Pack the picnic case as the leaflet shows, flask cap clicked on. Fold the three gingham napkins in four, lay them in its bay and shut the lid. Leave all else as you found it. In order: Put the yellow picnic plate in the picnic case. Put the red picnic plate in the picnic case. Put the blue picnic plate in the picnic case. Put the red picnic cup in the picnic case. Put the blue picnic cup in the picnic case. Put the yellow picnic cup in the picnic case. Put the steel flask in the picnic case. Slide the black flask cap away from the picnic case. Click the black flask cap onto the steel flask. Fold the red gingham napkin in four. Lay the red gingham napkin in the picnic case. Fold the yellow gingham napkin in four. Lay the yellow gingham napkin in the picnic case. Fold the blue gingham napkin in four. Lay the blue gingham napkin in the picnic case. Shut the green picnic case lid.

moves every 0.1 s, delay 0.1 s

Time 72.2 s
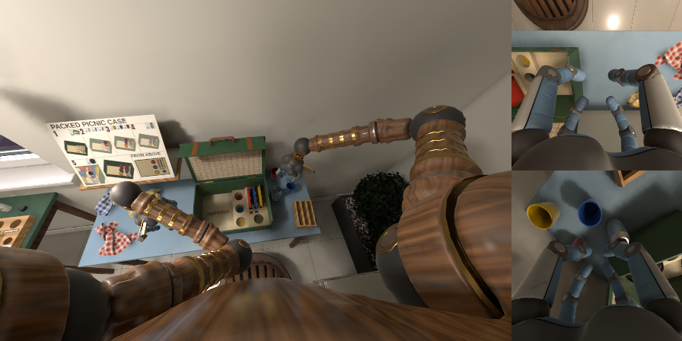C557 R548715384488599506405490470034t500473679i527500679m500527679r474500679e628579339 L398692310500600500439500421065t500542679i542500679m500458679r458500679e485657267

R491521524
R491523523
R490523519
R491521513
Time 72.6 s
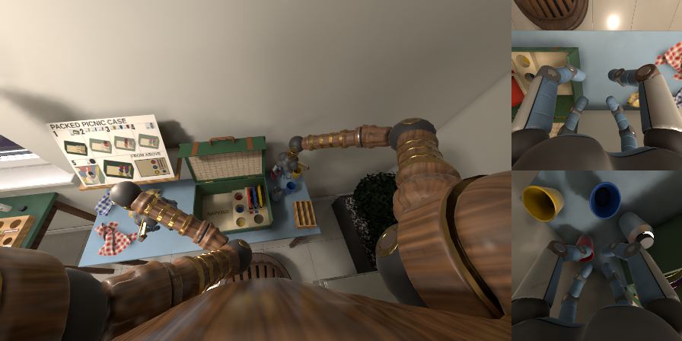C557 R544726395487599505405489470034t500473679i527500679m500527679r474500679e621591340 L398692310500600500439500421065t500542679i542500679m500458679r458500679e485657267

R493518507
R495516504
R495512502e487509504
R497508501
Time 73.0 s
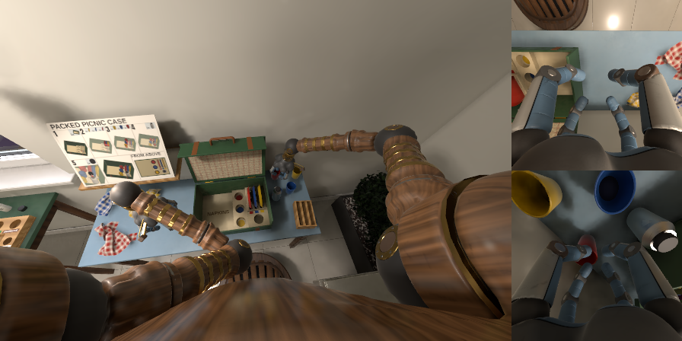C557 R541734398487599506405489470034t500473679i527500679m500527679r474500679e614599342 L398692310500600500439500421065t500542679i542500679m500458679r458500679e486657266

R498504500
hold
hold
hold
hold
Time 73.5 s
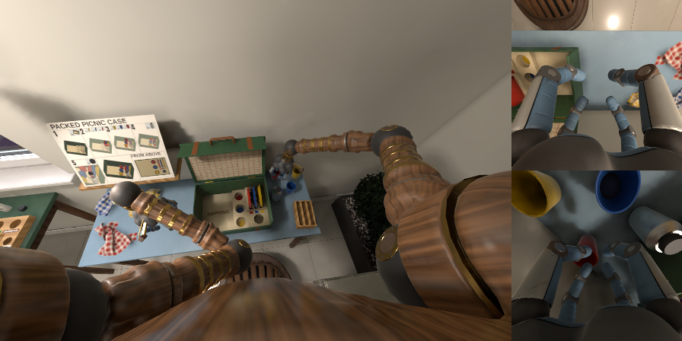C557 R541736399487599506405490470034t500473679i527500679m500527679r474500679e612600342 L398692310500600500439500421065t500542679i542500679m500458679r458500679e486657267

R499501499
R499503499
R499504499
R499504499
R499504499
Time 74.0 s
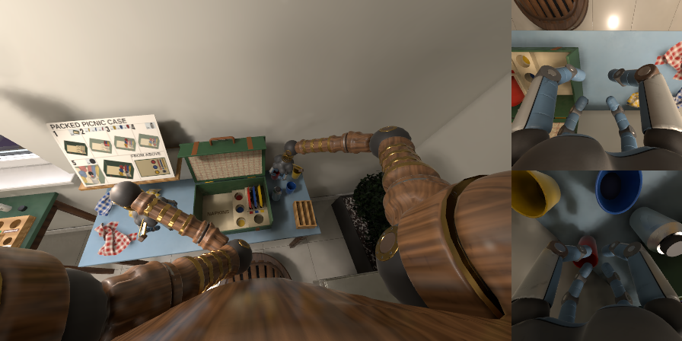C557 R541737399487599506405490470034t500473679i527500679m500527679r474500679e611601342 L398692310500600500439500421065t500542679i542500679m500458679r458500679e486657267

R500504499
R500504499
R499505499
R499505499
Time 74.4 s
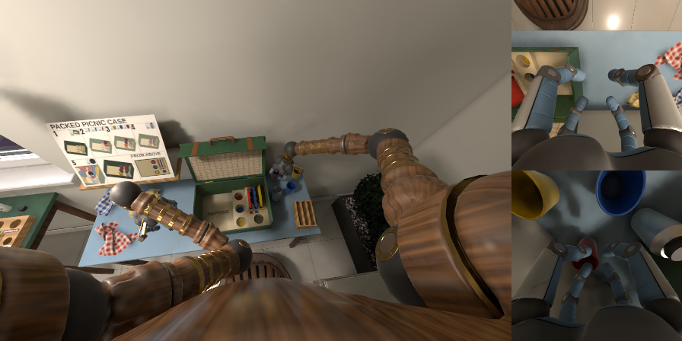C557 R541740399487599506405490470034t500473679i527500679m500527679r474500679e611603342 L398692310500600500439500421065t500542679i542500679m500458679r458500679e486657267

R499504499
R499504499
R500504499
R500504499
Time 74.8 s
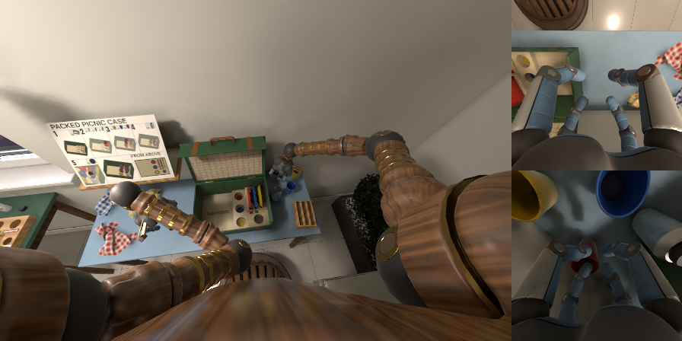C557 R541742399487599506405490470034t500473679i527500679m500527679r474500679e609605342 L398692310500600500439500421065t500542679i542500679m500458679r458500679e486657267

R499504499
R499505499
R499505499
R499504499
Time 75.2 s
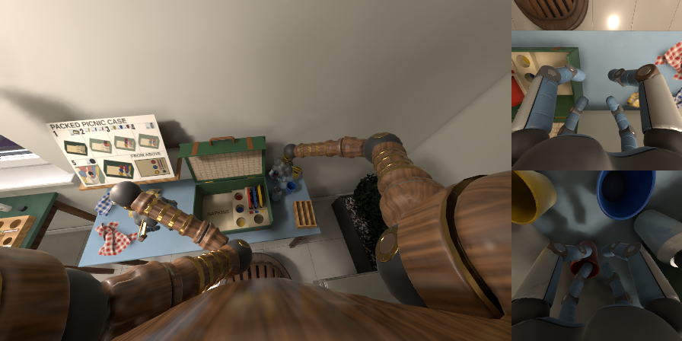C557 R541745400487599506405490470034t500473679i527500679m500527679r474500679e608607341 L398692310500600500439500421065t500542679i542500679m500458679r458500679e486657267

R499504499
R499504499
R499504499
R500503499
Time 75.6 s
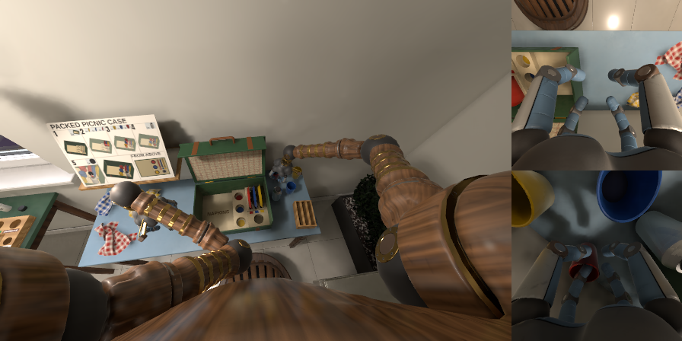C557 R541747400487599506405490470034t500473679i527500679m500527679r474500679e607608341 L398692310500600500439500421065t500542679i542500679m500458679r458500679e486657267

R500502499
R499501499
Re495499503
hold
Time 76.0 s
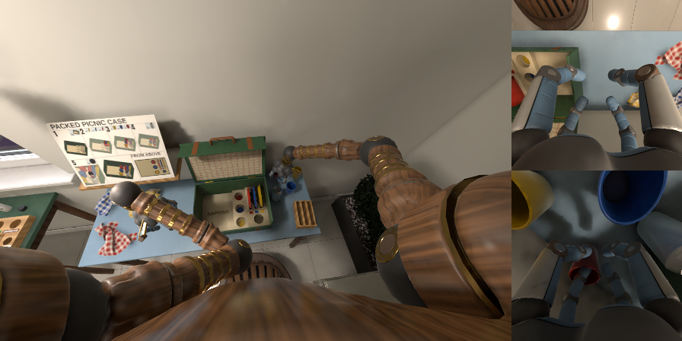C557 R541749400487599506405490470034t500473679i527500679m500527679r474500679e606610340 L398692310500600500439500421065t500542679i542500679m500458679r458500679e486657267

hold
Rt500504500i495500500m500496500r505500500
Rt500505500i494500500m500495500
Rt500505500m500495500r506500500
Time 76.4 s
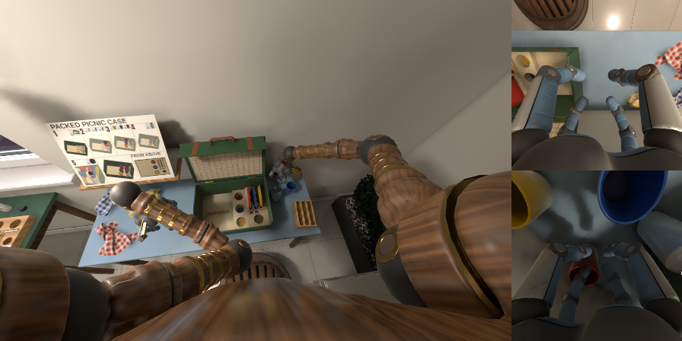C557 R541749400487599506405490470034t500473679i527500679m500527679r474500679e606609341 L398692310500600500439500421065t500542679i542500679m500458679r458500679e486657267

Rt500505500i494500500m500495500r506500500
Rt500505500i494500500m500495500r506500500
Rt500505500i494500500m500495500r506500500
Rt500505500i493500499m500495500r506500499
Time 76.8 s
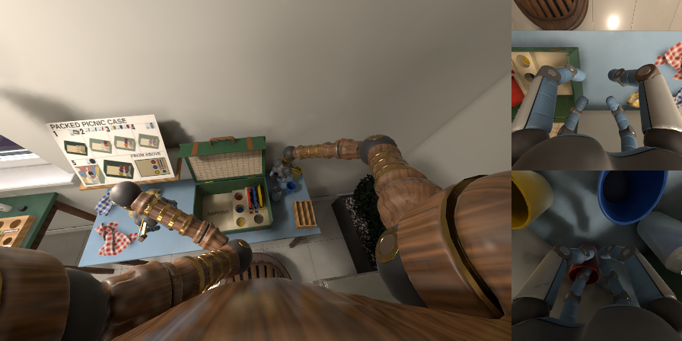C557 R541749400487599506405490470022t500480679i520500680m500521679r480500679e606609341 L398692310500600500439500421065t500542679i542500679m500458679r458500679e486657267

Rt500505500i493500499m500494500r506500499
Rt500500499i494500499m500494499r501500499
Ri494500500m499493499
Ri495500500m499492499
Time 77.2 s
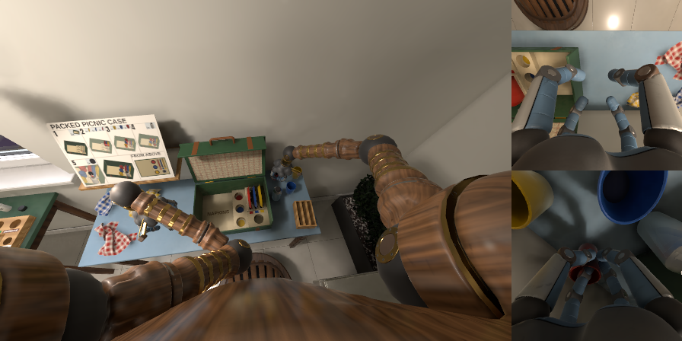C557 R541749400487599506405490470012t500484679i511500679m501516680r484501680e606609341 L398692310500600500439500421065t500542679i542500679m500458679r458500679e486657267

hold
Rm500495498r503500499
Rt500503499i493501496m500492495r507500497
Rt500507497i489502493m500488492r512501494
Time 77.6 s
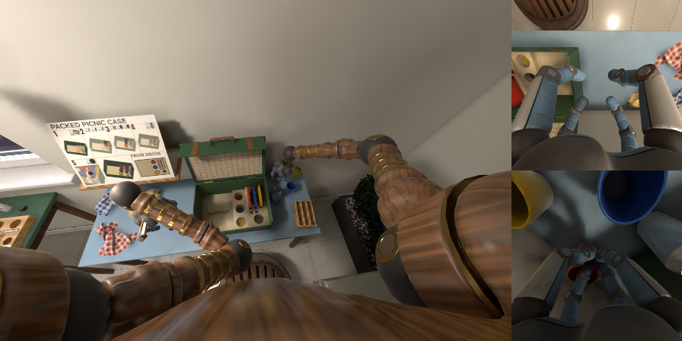C557 R541749400487599506405490470011t500482679i509498680m500512681r483500680e606609341 L398692310500600500439500421065t500542679i542500679m500458679r458500679e486657267

Rt500508496i487502492m500486491r514501493
Ri488502492r513501493
Rt500507496i488502493m500486492
hold
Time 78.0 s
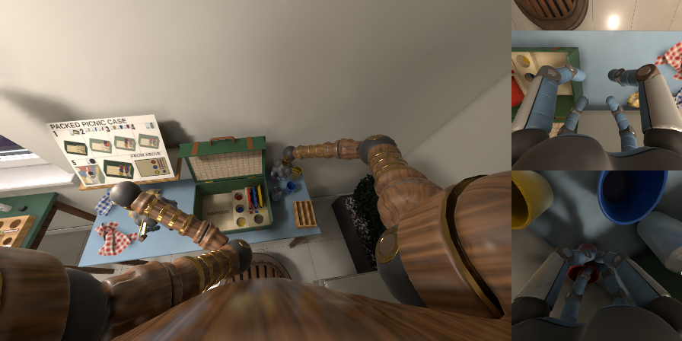C557 R541749400487599506405490470008t500484678i507498679m500512680r485500679e606609341 L398692310500600500439500421065t500542679i542500679m500458679r458500679e486657267

hold
hold
hold
R499497499
R499495499
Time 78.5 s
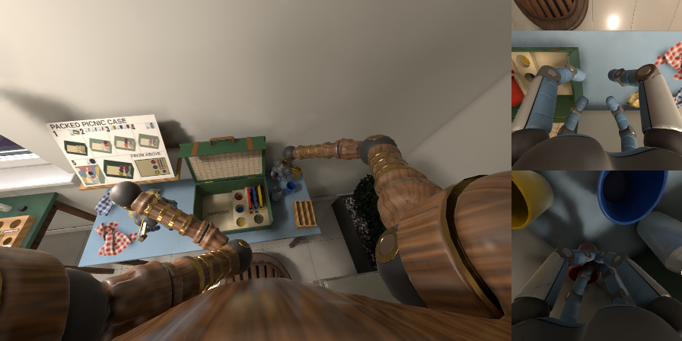C557 R541749400487599506405490470008t500484678i506498678m500512680r485500679e606609341 L398692310500600500439500421065t500542679i542500679m500458679r458500679e486657267

R500492499
R500490499
R499490499
R499491499
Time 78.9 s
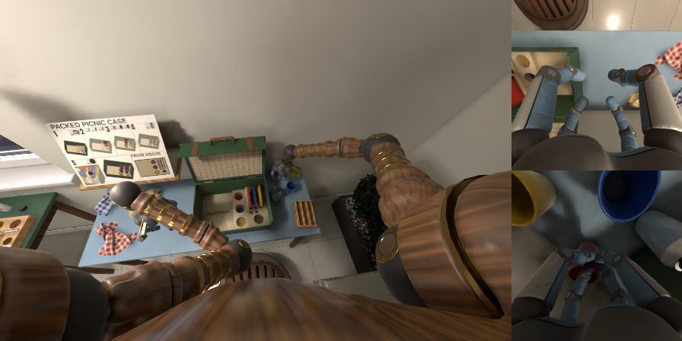C557 R541746400487599506405490470008t500484678i506498678m500512680r485500679e607607341 L398692310500600500439500421065t500542679i542500679m500458679r458500679e486657267

R499491498
R499490498
R499492499
R499494499
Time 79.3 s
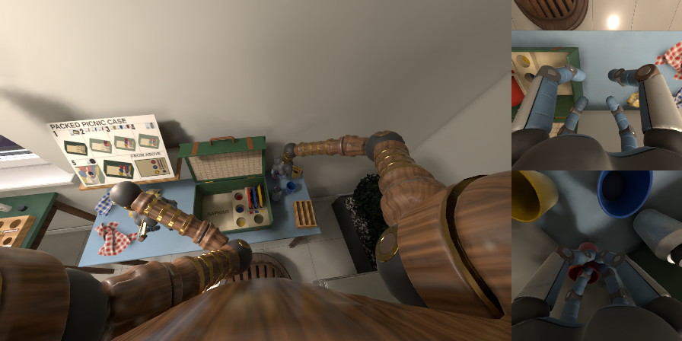C557 R541742400487599506405490470008t500484678i506498678m501512680r485500679e609605342 L398692310500600500439500421065t500542679i542500679m500458679r458500679e486657266

hold
hold
hold
R500495499
R501491498
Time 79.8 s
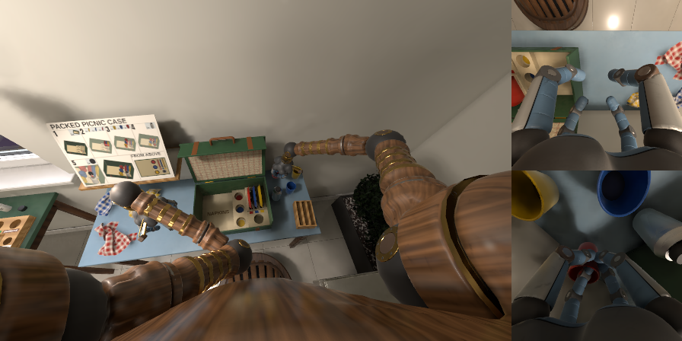C557 R541741400487599506405490470008t500484678i506498678m501512680r485500679e610604342 L398692310500600500439500421065t500542679i542500679m500458679r458500679e486657266

R502487497
R502484496e505488503
R504479497
R504475497
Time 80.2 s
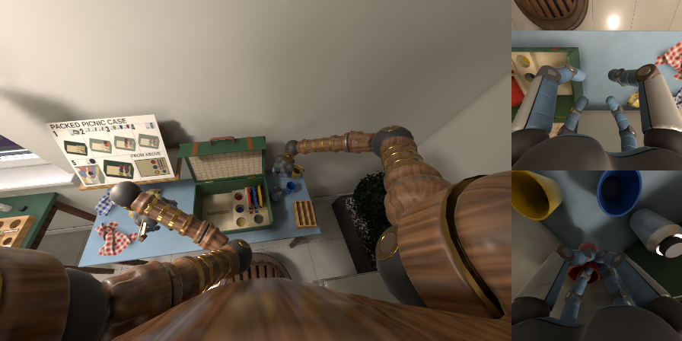C557 R542735399487599506405490470008t500484678i506498678m501512680r485500679e613600342 L398692310500600500439500421065t500542679i542500679m500458679r458500679e486657267

R504471495
R505469493
R505469490e514478499
R505470487
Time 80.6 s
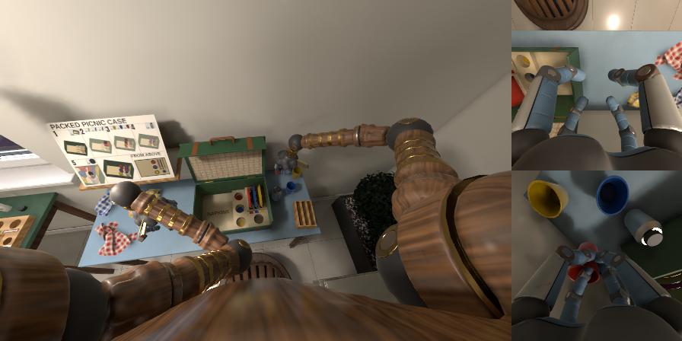C557 R545722397487599507405490470008t500484678i506498678m501512680r485500679e619591341 L398692310500600500439500421065t500542679i542500679m500458679r458500679e486657266

R503471485
R502472482
R502474480
R501476479500501500500e510483496
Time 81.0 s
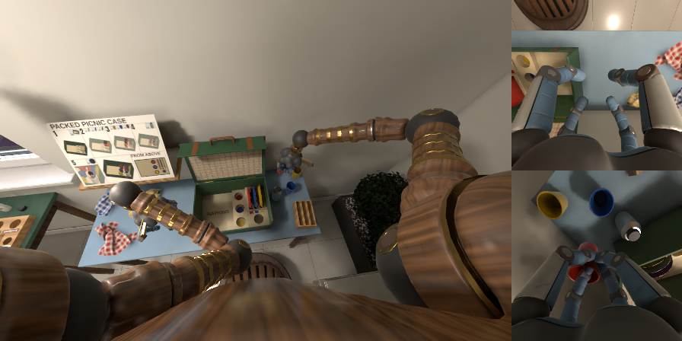C557 R547710390487599507405490470008t500484678i506498678m501512680r485500679e627582339 L398692310500600500439500421065t500542679i542500679m500458679r458500679e485657267

R498479479500503500500
R496483479499505500500
R494488479499508500500
R491491479500510500500
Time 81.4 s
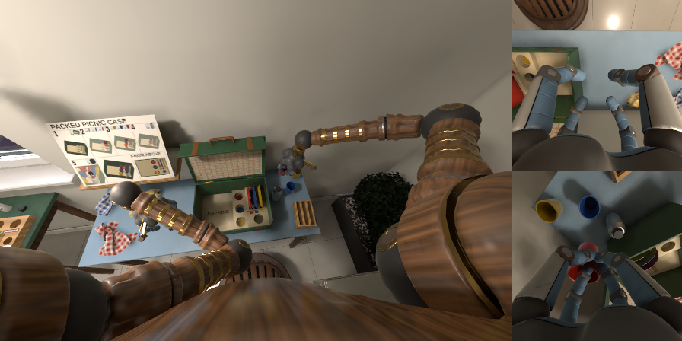C557 R546702381488599507403490476008t500484678i506498678m501512680r485500679e632575336 L398692310500600500439500421065t500542679i542500679m500458679r458500679e485657267

R490494479500511500500
R490495479499511500500r512499493
R490496479499512500500
R490496480500512500500e499508499
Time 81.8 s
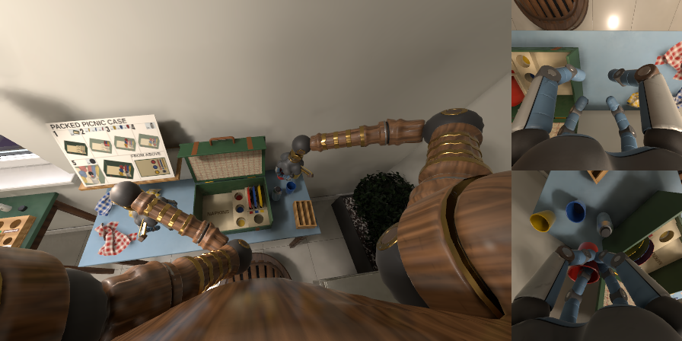C557 R543700374489599509401490490008t500484678i506498678m501512680r485500679e634578334 L398692310500600500439500421065t500542679i542500679m500458679r458500679e485657267

R489495480500511500500
R489495480500511500500
R487496480500511500500
R484496482500511500500
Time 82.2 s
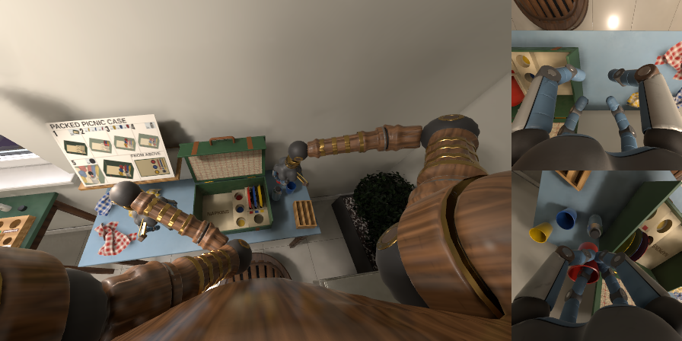C557 R538698365491599511401490509008t500484678i506498678m501512680r485500679e635581333 L398692310500600500439500421065t500542679i542500679m500458679r458500679e485657267

R480497484500510499500
R476498486500509499500
R472500488500508500500
R469500490501508500500
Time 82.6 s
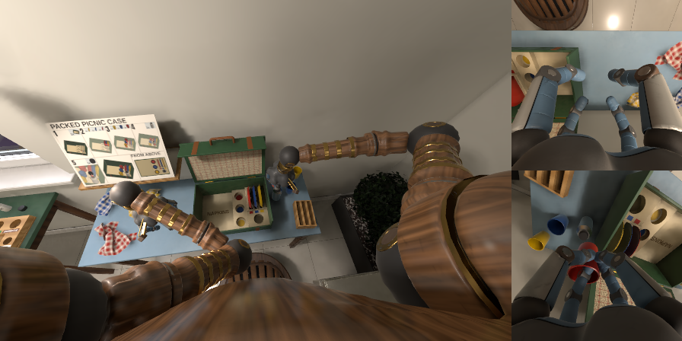C557 R529697358493599512404490526008t500484678i506498678m501512680r485500679e630589334 L398692310500600500439500421065t500542679i542500679m500458679r458500679e485657267

R468500491501508500500e474516513
R467500491500507500500
R467500491500507499500
R466500491501507499500
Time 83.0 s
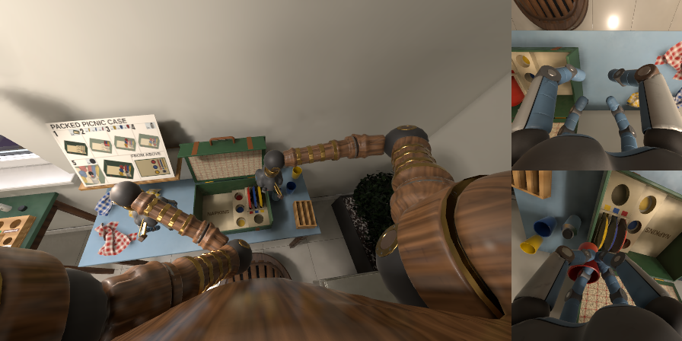C557 R517697355494599513407490536008t500484678i506498678m501512680r485500679e620597339 L398692310500600500439500421065t500542679i542500679m500458679r458500679e486657267

R466500491501507500500
R467499491501508500500
R467500491501508500500e467514509
R467500491501507500500
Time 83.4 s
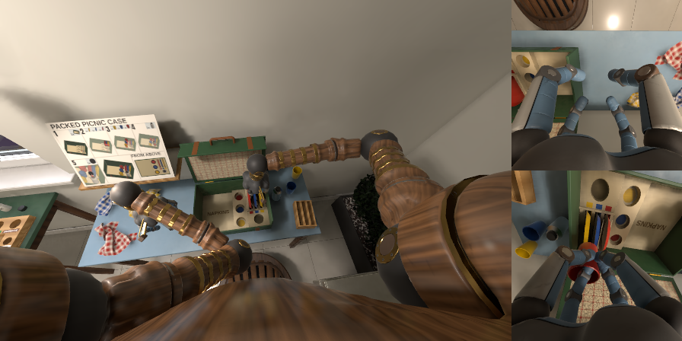C557 R500697351497599514413491548008t500484678i506498678m501512680r485500679e606605343 L398692310500600500439499421065t500542679i542500679m500458679r458500679e486657267

R468501492501507500500
R469502494501507500500
R471505497501505500500
R473509501500504500500e471509503
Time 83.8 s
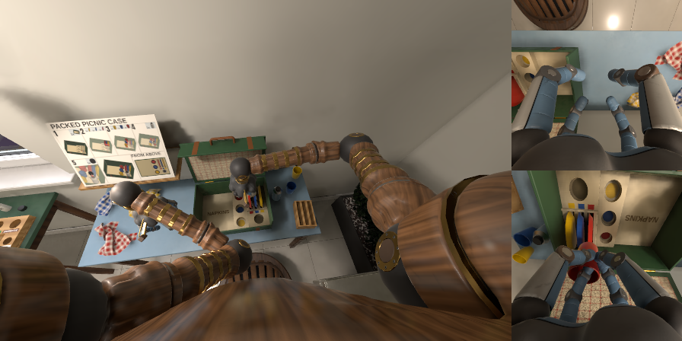C557 R488698349499599515418491556008t500484678i506498678m501512680r485500679e591612346 L398692310500600500439500421065t500542679i542500679m500458679r458500679e486657267

R475513506500503501500e474507502
R478516510
R482519512
R484522513501500500500
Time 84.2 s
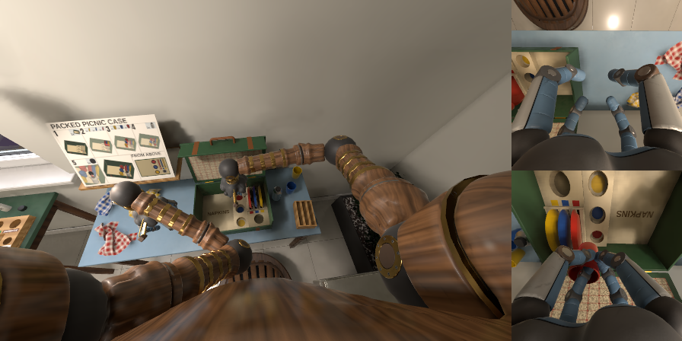C557 R477704352500599515420491560008t500484678i506498678m501512680r485500679e579615347 L398692310500600500439500421065t500542679i542500679m500458679r458500679e486657267

R487524511
R491526509e487508496
R495529506e490509495
R497530504e492511494
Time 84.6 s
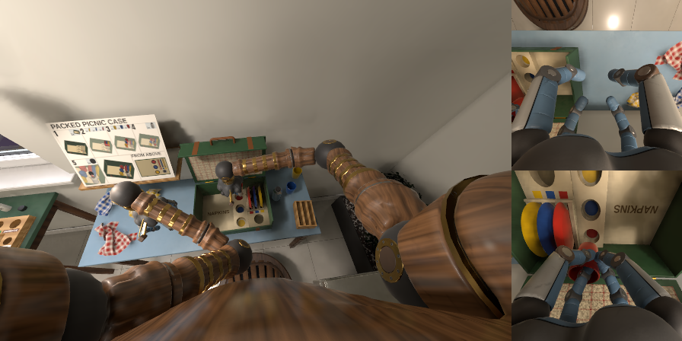C557 R471717358500599515420491560008t500484678i506498678m501512680r485500679e572619346 L398692310500600500439500421065t500542679i542500679m500458679r458500679e486657267

R499527503e494511494
R500524502e495510494
R500520501e496508494
R501516500e496506495
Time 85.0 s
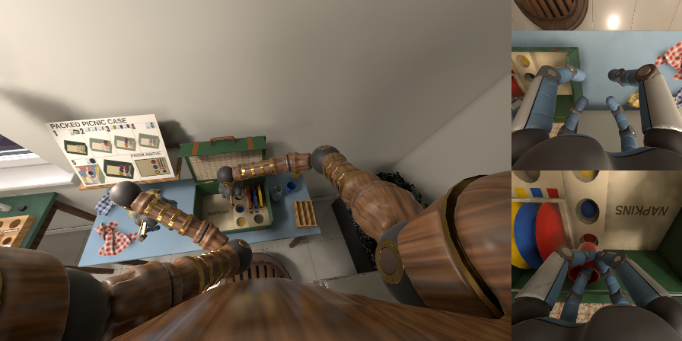C557 R470729360500599515420491560008t500484678i506498678m501512680r485500679e568624343 L398692310500600500439500421065t500542679i542500679m500458679r458500679e486657267

R501512500e497504497
R500508500
R500503500
hold
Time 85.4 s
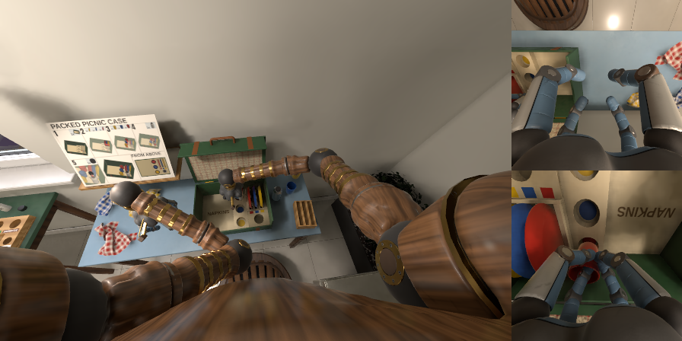C557 R470734360500599515420491560008t500484678i506498678m501512680r485500679e567626342 L398692310500600500439500421065t500542679i542500679m500458679r458500679e486657267

hold
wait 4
R501499500
hold
hold
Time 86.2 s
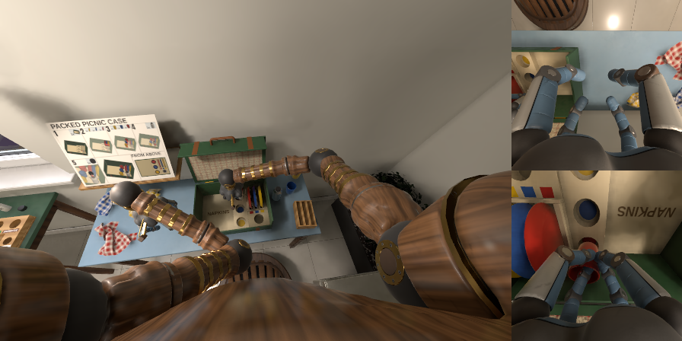C557 R470734360500599515420490560008t500484678i506498678m501512680r485500679e567626341 L398692310500600500439500421065t500542679i542500679m500458679r458500679e486657267

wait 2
R500501499
R500503499
R501504499
R501504499
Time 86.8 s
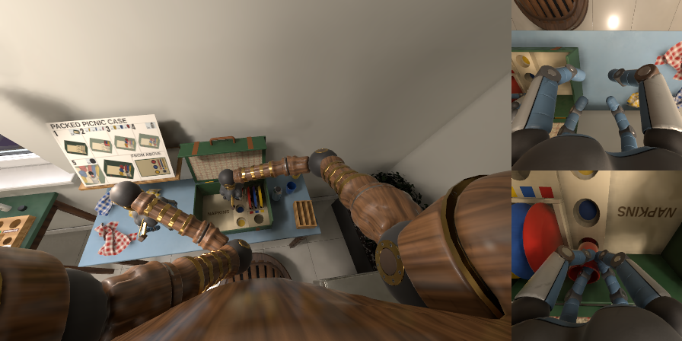C557 R470735360500599515420490560008t500484678i506498678m501512680r485500679e567627341 L398692310500600500439500421065t500542679i542500679m500458679r458500679e486657267

R501504499
R501505499
R500505499
R500505499
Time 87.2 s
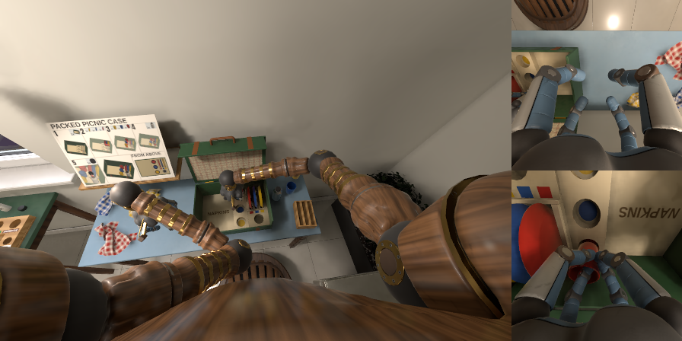C557 R471738361500599515420491560008t500484678i506498678m501512680r485500679e566628340 L398692310500600500439500421065t500542679i542500679m500458679r458500679e486657267

R500504499
R500504499
R500505499
R500505499
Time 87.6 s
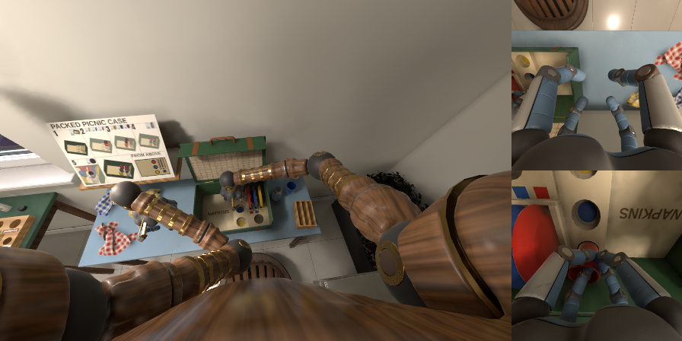C557 R470740361500599515420491560008t500484678i506498678m501512680r485500679e566629340 L398692310500600500439500421065t500542679i542500679m500458679r458500679e486657267

R501504499
R501504499
R501505499
R500505499
